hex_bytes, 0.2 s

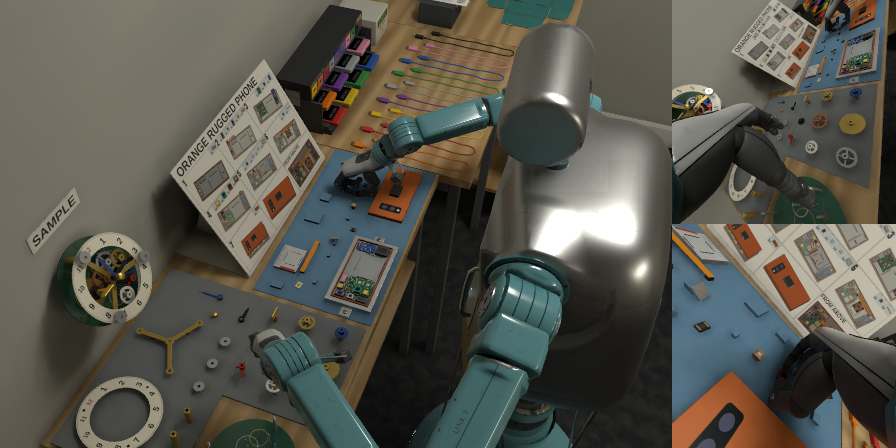R 38 1255 1260, 0 100 0, -97 0 25, 8, tips 17 30 107, 17 64 108, 6 43 74. L -111 1103 668, 0 100 0, 50 0 -87, 96, tips 15 12 123, 21 -106 124, 4 -106 125. Base. Camera 1253, -1 73 68, 100 1 0

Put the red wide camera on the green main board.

800800800800800800FE580D83F8008077B5801800800800800800800800800800000800800800800800800800800800800800800
